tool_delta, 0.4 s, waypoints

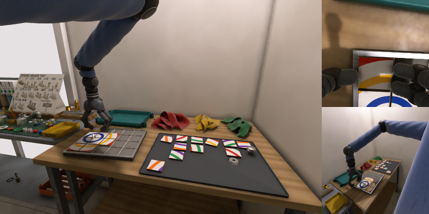R -359 359 768, 0 100 1, 99 0 -15, 50, tips 0 -37 161, 15 36 162, -15 36 161. Base. Camera 390, 0 29 96, 100 1 0

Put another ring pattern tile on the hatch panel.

R499514466500500499502t500499500i500500500m500500500 B500501500
